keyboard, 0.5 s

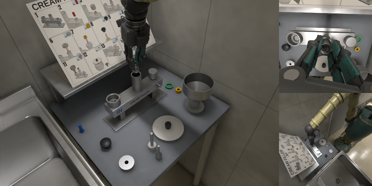R -46 431 624, -10 99 8, 89 5 45, 23. Camera 666, -5 69 72, 100 7 0

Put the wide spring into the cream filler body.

> a1 f1 s1 x6
